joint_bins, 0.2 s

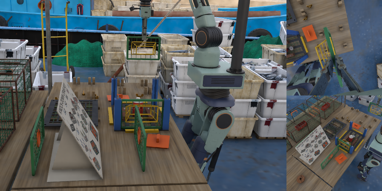R joints 59 24 2 88 -1 67 -57, 306 -436 347, 0 0 -100, 0 -100 0, 8. Torso joints 442. Base. Camera 595 1783 681, -13 -94 -31, -99 12 4

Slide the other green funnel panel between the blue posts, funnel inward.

128 128 128 128 128 128 128 0 128 134 149 128
